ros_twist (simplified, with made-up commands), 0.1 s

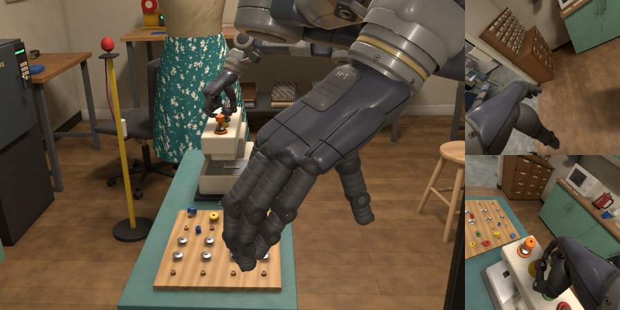R 460 -510 226, -6 12 -99, 91 42 0, 13, tips 18 27 107, 19 65 109, 7 45 63, -10 42 56, -22 42 51. L 379 469 451, 0 0 -100, -96 -29 0, 96, tips 15 12 123, 21 -106 124, 4 -106 125, -13 -107 122, -28 -104 102. Base. Camera 437 805 661, 0 -92 -39, -100 2 -4

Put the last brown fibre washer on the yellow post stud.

right_twist: {linear: {x: 0.001, y: 0.003, z: -0.024}, angular: {x: 0.00, y: 0.00, z: 0.00}}
right_gripper: {position: 0.000}
right_thumb: {thumb_x: 0.000, thumb_y: 0.000, thumb_z: 0.000}
right_index: {index_x: 0.000, index_y: 0.000, index_z: 0.000}
right_middle: {middle_x: 0.000, middle_y: 0.000, middle_z: 0.000}
right_ring: {ring_x: 0.000, ring_y: 0.000, ring_z: 0.000}
right_little: {little_x: 0.000, little_y: 0.000, little_z: 0.000}
left_twist: {linear: {x: 0.000, y: 0.000, z: 0.000}, angular: {x: 0.00, y: 0.00, z: 0.00}}
left_gripper: {position: 0.096}
left_thumb: {thumb_x: 0.000, thumb_y: 0.000, thumb_z: 0.000}
left_index: {index_x: 0.000, index_y: 0.000, index_z: 0.000}
left_middle: {middle_x: 0.000, middle_y: 0.000, middle_z: 0.000}
left_ring: {ring_x: 0.000, ring_y: 0.000, ring_z: 0.000}
left_little: {little_x: 0.000, little_y: 0.000, little_z: 0.000}
cmd_vel: {linear: {x: 0.000, y: 0.000}, angular: {z: 0.00}}
